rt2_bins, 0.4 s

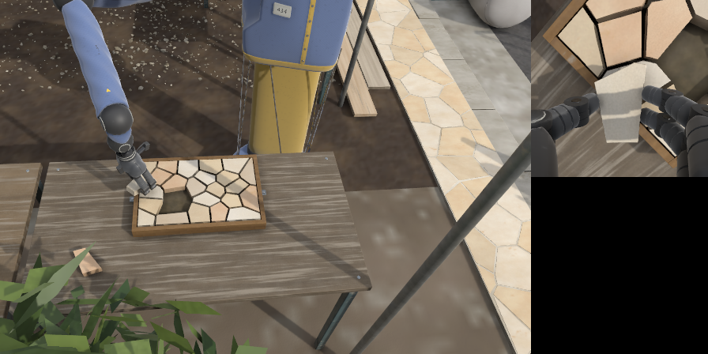R 702 -470 104, -16 3 -99, 55 84 -6, 48, tips 0 -35 176, 15 36 178, -15 35 177. Base. Camera 1591 -15 1369, -62 -1 -79, -12 99 9

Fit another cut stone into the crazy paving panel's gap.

0 126 161 128 128 136 71 199 128 128 128 128 128 128 128 128 128 128 128 128
